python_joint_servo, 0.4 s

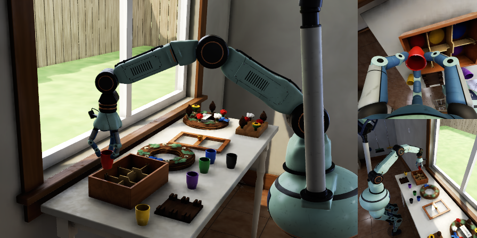R joints -22 44 63 -4 65 161, 576 230 161, 1 0 -100, -75 -66 -1, 38, tips 0 -28 146, 22 12 146, -24 13 146. Torso joints 241. Base. Camera -176 1378 716, 38 -88 -30, -91 -41 4
arm.servo_j([-0.375, 0.760, 1.092, -0.068, 1.127, 2.817])
arm.gripper.move(0.038)
arm.move_thumb(0.000, -0.028, 0.146)
arm.move_index(0.022, 0.012, 0.146)
arm.move_middle(-0.024, 0.013, 0.146)
torso.move(0.241)
base.move(0.000, 0.000, 0.000)

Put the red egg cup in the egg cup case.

arm.servo_j([-0.372, 0.776, 1.105, -0.068, 1.098, 2.815])
arm.gripper.move(0.023)
arm.move_thumb(0.000, -0.019, 0.143)
arm.move_index(0.013, 0.005, 0.142)
arm.move_middle(-0.015, 0.007, 0.143)
